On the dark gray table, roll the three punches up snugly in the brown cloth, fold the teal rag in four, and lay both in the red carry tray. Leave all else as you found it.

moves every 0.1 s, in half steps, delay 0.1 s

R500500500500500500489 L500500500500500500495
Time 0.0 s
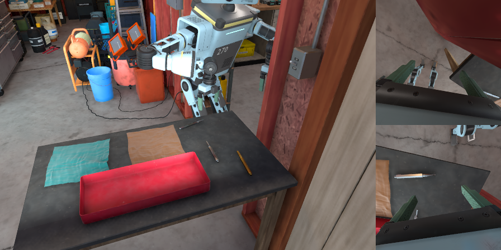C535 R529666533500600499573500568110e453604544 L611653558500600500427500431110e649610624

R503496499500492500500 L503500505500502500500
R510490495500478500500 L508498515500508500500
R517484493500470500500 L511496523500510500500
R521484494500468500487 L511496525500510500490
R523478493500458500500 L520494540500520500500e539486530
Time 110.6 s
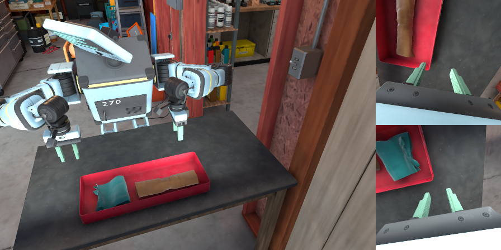C535 R391659422500600500405500469040e322624448 L492659459500600500469500595061e541616518

done
